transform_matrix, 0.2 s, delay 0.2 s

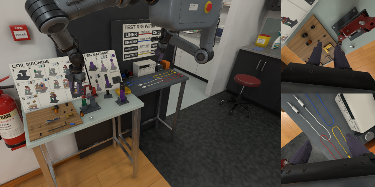R 391 -218 1098, 19 8 -98, 91 -40 14, 94. L 279 485 1035, 12 12 -98, -76 -63 -17, 34. Base. Camera -601 650 1523, 70 -50 -51, -56 -83 5
right matrix: 0.381 0.906 0.187 0.391 0.913 -0.400 0.077 -0.218 0.145 0.141 -0.979 1.098; gripper: 0.094
left matrix: 0.643 -0.756 0.124 0.279 -0.766 -0.631 0.125 0.485 -0.016 -0.175 -0.984 1.035; gripper: 0.034
base: 0.000 0.000 0.000

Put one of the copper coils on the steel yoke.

right matrix: 0.381 0.906 0.187 0.391 0.913 -0.400 0.077 -0.218 0.144 0.141 -0.979 1.098
left matrix: 0.964 -0.099 0.247 0.286 -0.164 -0.951 0.262 0.525 0.209 -0.293 -0.933 1.003
